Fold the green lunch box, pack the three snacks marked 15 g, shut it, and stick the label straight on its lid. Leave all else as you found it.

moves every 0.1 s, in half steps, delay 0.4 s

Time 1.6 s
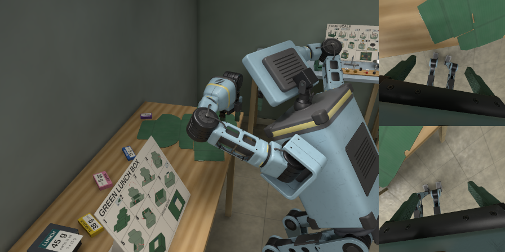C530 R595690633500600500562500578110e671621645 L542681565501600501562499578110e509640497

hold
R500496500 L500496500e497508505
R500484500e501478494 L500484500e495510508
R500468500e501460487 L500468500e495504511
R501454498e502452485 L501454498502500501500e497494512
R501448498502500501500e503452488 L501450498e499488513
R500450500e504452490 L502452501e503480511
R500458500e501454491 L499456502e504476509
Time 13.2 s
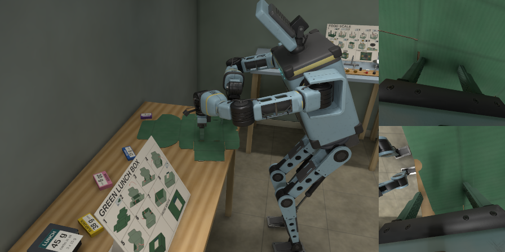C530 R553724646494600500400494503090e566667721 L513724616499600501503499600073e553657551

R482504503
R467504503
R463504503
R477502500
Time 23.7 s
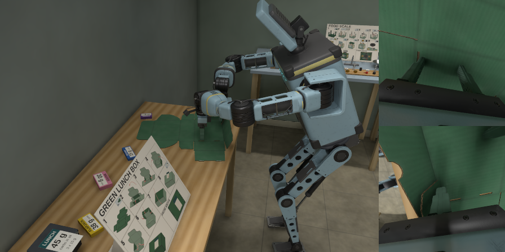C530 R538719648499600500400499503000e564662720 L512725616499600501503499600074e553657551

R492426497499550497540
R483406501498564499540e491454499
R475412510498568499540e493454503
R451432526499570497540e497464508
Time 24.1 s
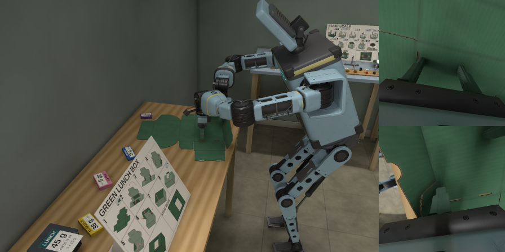C530 R538719648500600500400500505000e563661720 L512725616499600501503499600074e553657551

R430460541498572496540e501480510
R416496549497572498540e504496509
R411528548497570498528e502510504
R410546550498570499500e500516496
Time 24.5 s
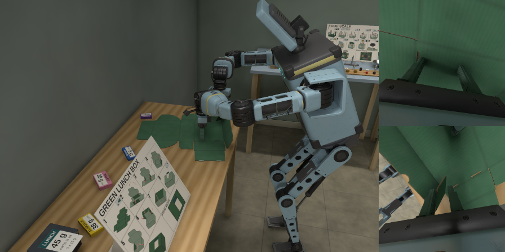C530 R532698650500600498417501556048e562653720 L512725616499600501503499600074e553657551

R408550549498570499500e497518486
R413552545498570499500e494518480
R422560539498566499500
R437572529500544500500
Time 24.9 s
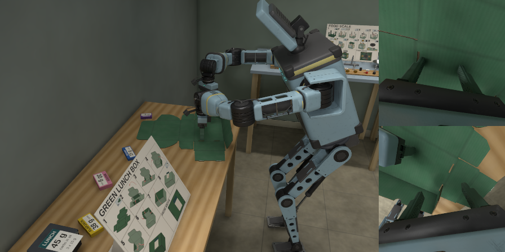C530 R517700659501600496451504587090e562654721 L512725616499600501503499600074e553657551

R457580516500520500500
R475574506
R487556502
R494532499
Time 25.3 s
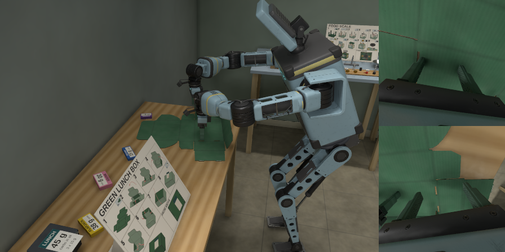C530 R498713670500600494501506600090e561658716 L512725616499600501503499600074e553657551

hold
hold
R495508490
R492508479
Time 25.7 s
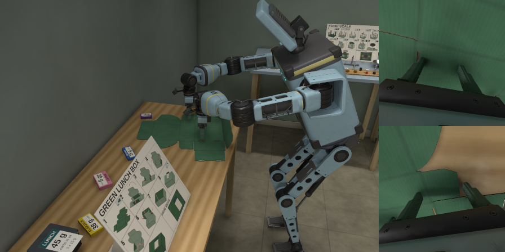C530 R495724671500600495504505600090e561663711 L512725616499600501503499600074e553657551

R491506476
R494504482
R496500488
R496494488
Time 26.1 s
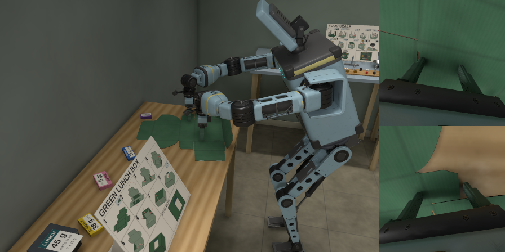C530 R495724670500600496504504600091e560663709 L512725616499600501503499600074e553657551

R496486488
R497480486
R498478485
R496478483
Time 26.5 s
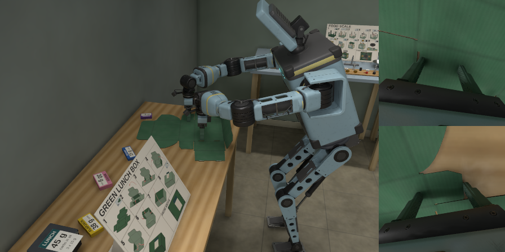C530 R495724669500600497505503600092e560663708 L512725616499600501503499600074e553657551

R495476481
R498474477e495482497
R497476475
R498482477
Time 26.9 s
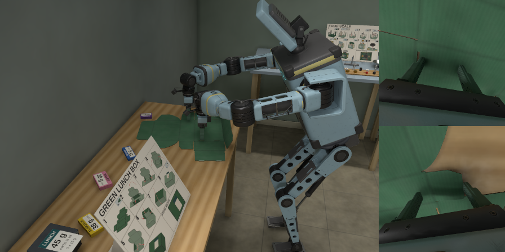C530 R494720668500600496504504600092e560661709 L512725616499600501503499600074e553657551

R497494493
R498508515
R498530527
R499546525
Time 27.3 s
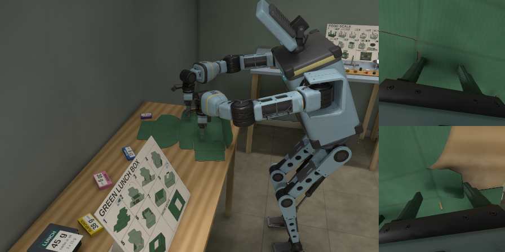C530 R494714666500600496504504600091e559658708 L512725616499600501502499600074e553657551

R499546513
R498536499
R496518483496500500500
R497504475491500499500
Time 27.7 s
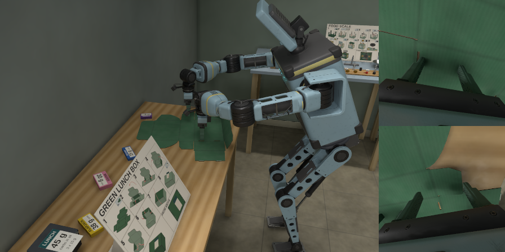C530 R494719670500600495503505600090e560661711 L512725616499600501502499600074e553657551

R498484477487500502500
R499468476482500503500
R499460471478498501500
R499462467479498499500
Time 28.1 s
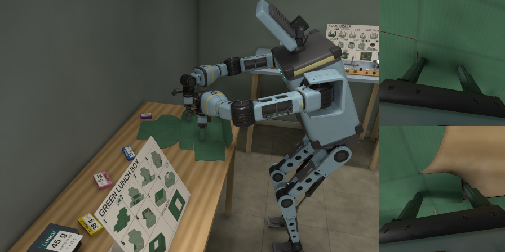C530 R494724668500600493504507600091e560663710 L512725616499600501503499600074e553657551

R498464461481498500500e499488502
R498466458486500500500
R498470458490500501500
R499476457493500500500
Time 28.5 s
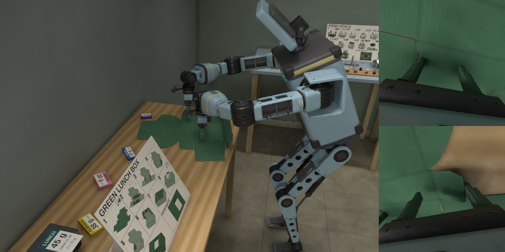C530 R494717665499598482504518598091e561662713 L512725616499600501503499600074e553657551

R497482456491500499500
R496488457491500499500
R496498460491500499500
R496506460491500499500
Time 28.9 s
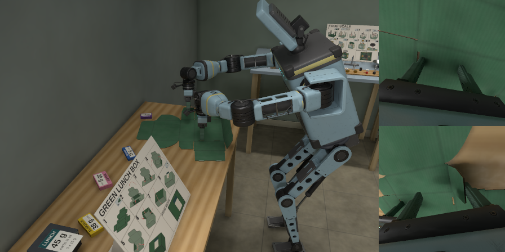C530 R494710657498596473503527596091e560660710 L512725616499600501503499600074e553657551

R496516460
R496524460497500501500
R498532466
R498536473
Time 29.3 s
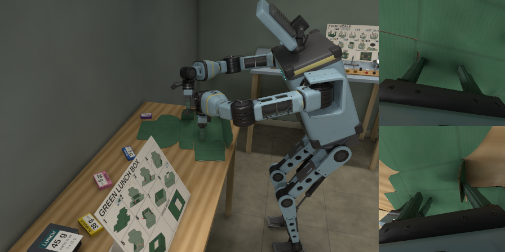C530 R494708647499594467503533594091e559660705 L512725616499600501503499600074e553657551

R497538479
R498536485
R498524492
hold
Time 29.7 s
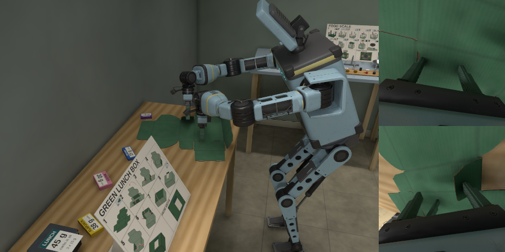C530 R493713640499594466503534594090e559663699 L512725616499600501503499600074e553657551

hold
hold
hold
hold
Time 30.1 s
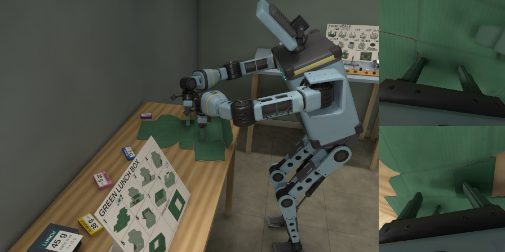C530 R493718638498594466503534594090e559665697 L512725616499600501503499600074e553657551

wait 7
L512496489499502497460
L516462477498504496460
L518426464498516499460e502454454
R501498503500500500484 L524412458499532502460
R504472509507500500500e495476508 L533422450496548502460
R512444519514500500500 L541434445496562502500
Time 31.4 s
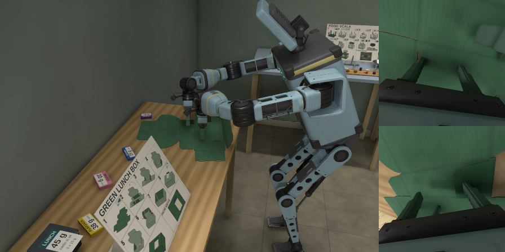C530 R493718638499594466503534594090e559665697 L514723615500600500503500600061e553656548

R542440526523500500500 L550448449496568502500
R578462530529500499500 L559460454496568502500
R599498526529500499500 L570476466493570503500e524480446
R599528519526500500500 L580490474493570503500e522484457
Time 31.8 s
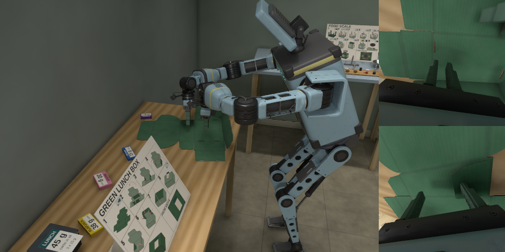C530 R494714639499595470503530595074e558661699 L520706606498600499530502595003e556646535

R575558509523500498500 L589504482496568502500e521494462
R545572500518500497500 L593510487496568502500
R522572495e503526488 L592516489494570501500
R506554499503500499500 L582520492495568504500
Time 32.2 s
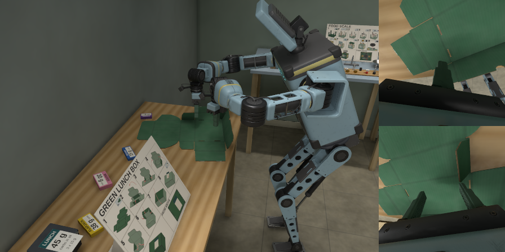C530 R513710644499600491504509600074e560659710 L535699596493600498577507564000e561642523

R502546501 L560538495495558511500
R503540499 L534560495495544520500
R501534498 L497576498498524527500
L464582501500508531500
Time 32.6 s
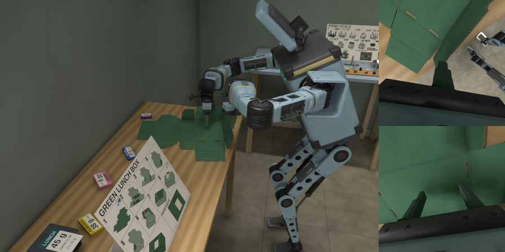C530 R519723644500600500504500600074e560664708 L554701594488599499598512518000e564643517

L457570501502502527500
L464550501502500520500e501528506
L477528500e500510504
hold
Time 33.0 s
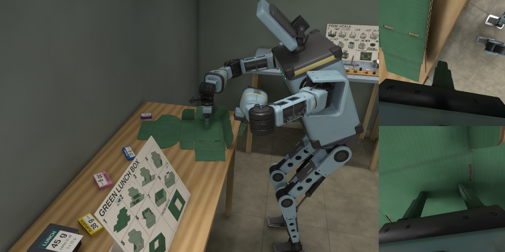C530 R519724644499600500504500600074e561665708 L557714594473596501596527497000e565652517

L496502500500500500500
hold
L495500497
L484500488500498500500
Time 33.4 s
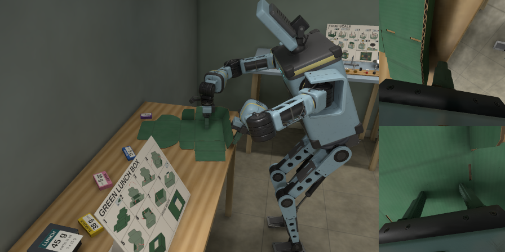C530 R519724644499600500504500600074e561665708 L551723594461592501592539497000e565655518

L469500478500496500500
L457494478
L450488486
L448482496
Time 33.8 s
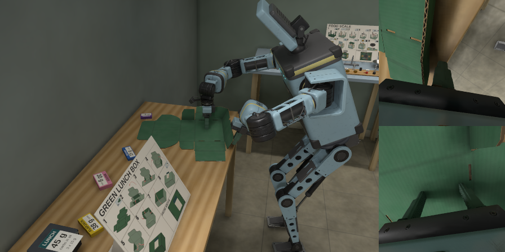C530 R519724644499600500504500600074e561665708 L550723593461592501592539497000e566655517

L448478508
L450478523
L455480535
L464484546501500498500e471484543
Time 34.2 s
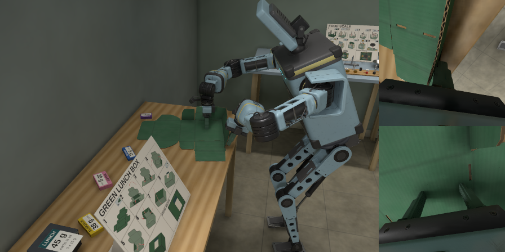C530 R519724644499600500504500600074e561665708 L541720590461592501592539498000e567652514

L474490550500500493500
L485496543498500487500
L494500532502500482500
L498500527501500479500
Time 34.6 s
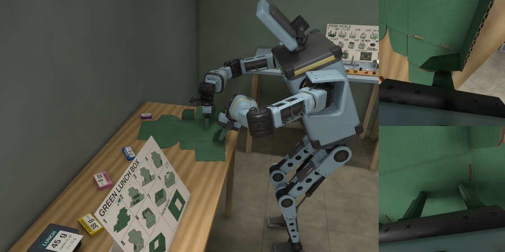C530 R519724644499600500504500600074e561665708 L532715598462593501593538498000e562649521

L499504525499500478500
L504506531498500473500
L513510536499500467500
L520514536500500469500
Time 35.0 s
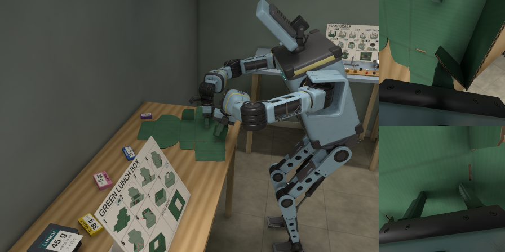C530 R519724644499600500504500600074e561665708 L531715605475597501597525498000e558649529

L522516530500500477500
L521514520500500486500
L518512513
L510508506
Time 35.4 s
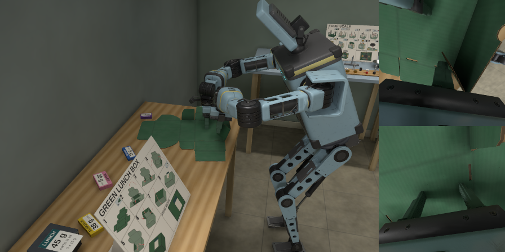C530 R519724644499600500504500600074e561665708 L535717612496600500600504498000e555650537

hold
hold
hold
hold
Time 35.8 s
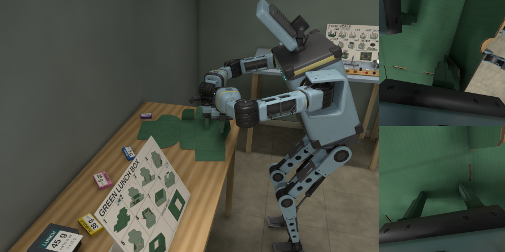C530 R519724644499600500504500600074e561665708 L539719615500600500600500498000e555652540

hold
hold
hold
hold
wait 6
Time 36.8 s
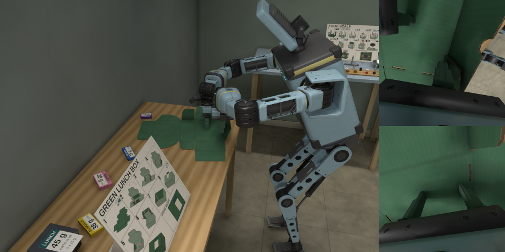C530 R519724644499600500504500600074e561665708 L539718615500600500600500498000e555652540

L494506499
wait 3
L494466501500476500500
L491428504501450498540e498460496
L481406500503436499540e499450494
L470410491504432498540e501454491
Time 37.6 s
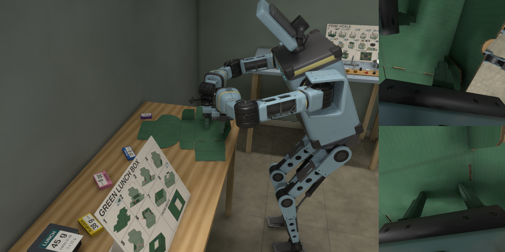C530 R519724644499600500504500600074e561665708 L538718614500600500600500500000e555653540

L446434476502430497540
L424462463502428497540
L410498456502428497540
L406528454501430498532
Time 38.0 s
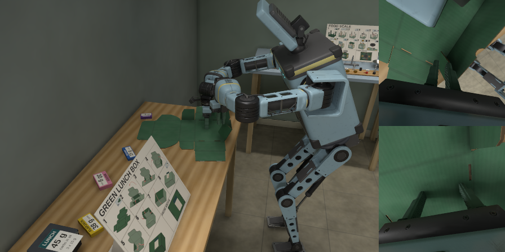C530 R519724644499600500504500600074e561665708 L535701614500600502592499540029e554644538

L405546453501430498500
L404550454503430499500e497518508
L409552457503430499500
L417558463502434501500
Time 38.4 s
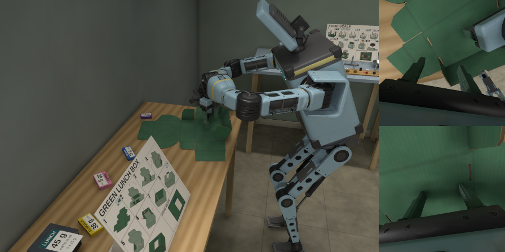C530 R519724644499600500504500600074e561665708 L518699605501600503559497581087e555644536

L434574473500456500500
L455582486500480500500
L474574493
L487556499
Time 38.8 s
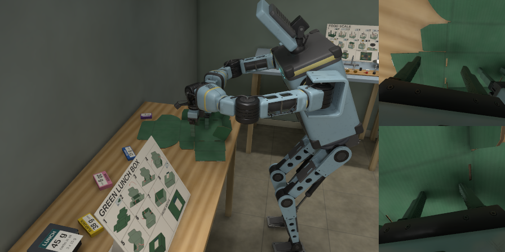C530 R519724644499600500504500600074e561665708 L499709596500600505511495599090e554649540

L493532500
L496514502
hold
hold
